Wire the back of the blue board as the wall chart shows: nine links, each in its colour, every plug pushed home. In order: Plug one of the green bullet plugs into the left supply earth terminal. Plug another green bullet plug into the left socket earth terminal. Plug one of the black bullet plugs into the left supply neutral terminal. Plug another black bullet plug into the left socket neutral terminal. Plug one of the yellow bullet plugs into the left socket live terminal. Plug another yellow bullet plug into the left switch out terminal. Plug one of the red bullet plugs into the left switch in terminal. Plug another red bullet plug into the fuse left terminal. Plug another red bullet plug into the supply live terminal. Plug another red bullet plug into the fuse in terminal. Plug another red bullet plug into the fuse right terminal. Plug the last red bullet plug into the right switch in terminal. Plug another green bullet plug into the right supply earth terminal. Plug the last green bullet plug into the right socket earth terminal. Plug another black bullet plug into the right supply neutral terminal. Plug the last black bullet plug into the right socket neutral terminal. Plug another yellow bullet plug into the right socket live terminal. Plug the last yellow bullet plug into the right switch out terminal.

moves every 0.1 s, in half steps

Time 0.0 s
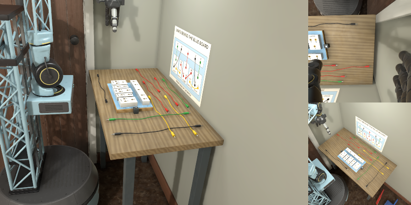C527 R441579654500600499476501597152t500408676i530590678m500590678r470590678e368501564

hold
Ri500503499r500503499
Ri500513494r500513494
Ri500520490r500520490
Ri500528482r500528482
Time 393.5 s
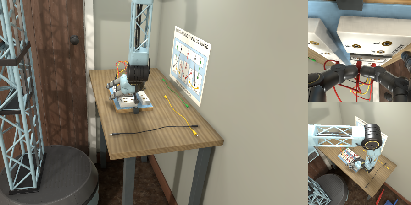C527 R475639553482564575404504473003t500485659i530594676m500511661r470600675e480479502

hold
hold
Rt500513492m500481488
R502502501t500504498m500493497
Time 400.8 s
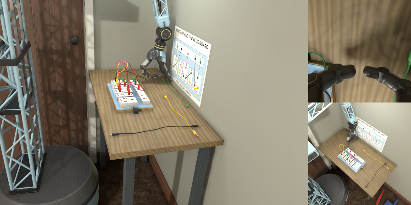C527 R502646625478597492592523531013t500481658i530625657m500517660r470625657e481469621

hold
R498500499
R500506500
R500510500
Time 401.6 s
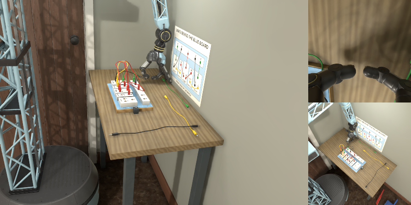C527 R501649626478597492592523531013t500481658i530625657m500517660r470625657e481472621

R501512498
R500510500
hold
R500498500
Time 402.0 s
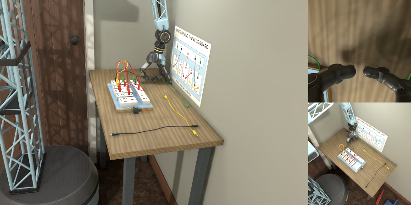C527 R502651625479598493592522531013t500481658i530625657m500517660r470625657e481473621

hold
hold
hold
hold
hold
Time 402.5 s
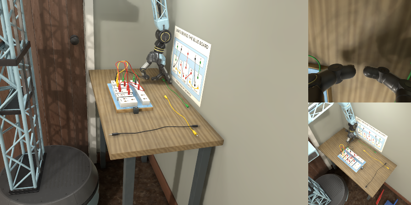C527 R502651626479597493592522531013t500481658i530625657m500517660r470625657e481473621

R488500496
R474500491
R459500484
R446500479500500503500
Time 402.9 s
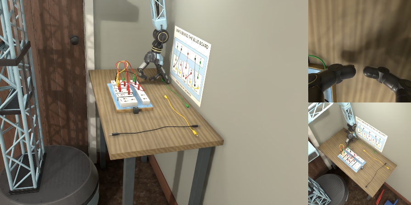C527 R497651624479597493592522531013t500481658i530625656m500517660r470625657e481471621

R435498476
R428500476
R430500477
R440500480
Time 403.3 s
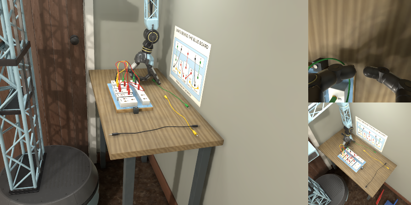C527 R482650619478597493592523531013t500481658i530625656m500517660r470625656e481468619

R456500485499500502500
R472498491
R488482496
R500468500
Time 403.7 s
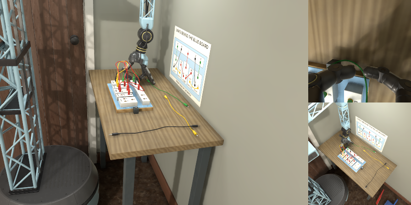C527 R475649616478597493592523531013t500481658i530625657m500517660r470625657e481466619

R504474501
hold
hold
hold
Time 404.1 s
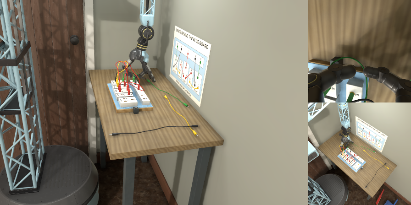C527 R476646617478597493592523531013t500481658i530625657m500517660r470625657e481462619

hold
hold
hold
hold
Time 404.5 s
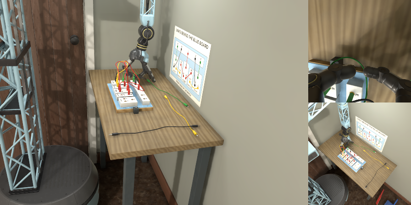C527 R476646617478597492592524531013t500481658i530625657m500517660r470625657e481463619

hold
hold
hold
hold
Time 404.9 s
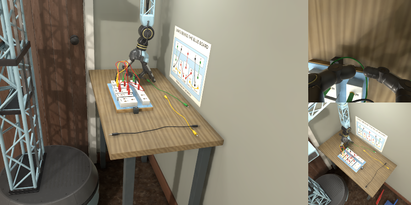C527 R476646617478597492592524531013t500481658i530625657m500517660r470625657e481463619

hold
hold
hold
hold
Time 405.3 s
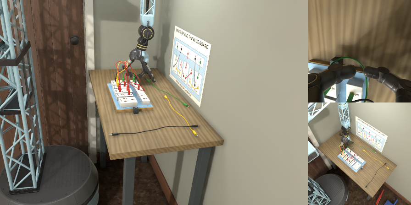C527 R476646617478597492592524531013t500481658i530625657m500517660r470625657e481463619

hold
hold
hold
R500498500501502498500
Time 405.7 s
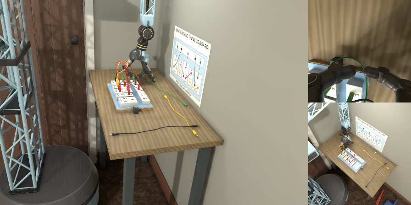C527 R476646617478597492592524531013t500481658i530625657m500517660r470625657e481463619

R505486504504510488500
R510476507509522474500
R511470508507534460500
R513468510502542454500
